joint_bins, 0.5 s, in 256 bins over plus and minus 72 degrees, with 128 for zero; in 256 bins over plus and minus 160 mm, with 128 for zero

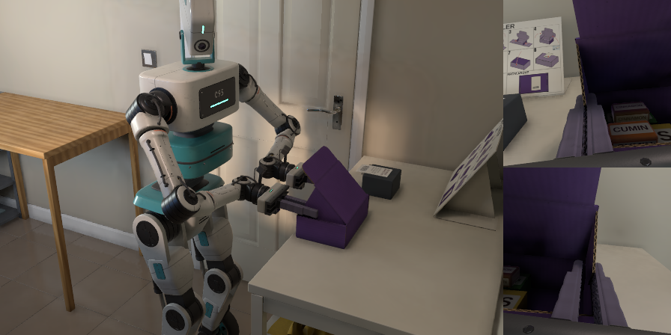R joints 47 26 -99 109 -43 -88 102, 526 -55 937, 100 4 -6, 3 -100 -4, 14. L joints 31 39 -82 117 -52 -84 98, 513 159 938, 99 10 -6, 11 -99 4, 2. Torso joints 394. Base. Camera 1112 -1402 1694, -47 79 -39, 86 52 0

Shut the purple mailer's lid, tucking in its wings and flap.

123 129 125 136 121 120 124 28 128 128 128 128 128 128 128 0 128 128 128 128
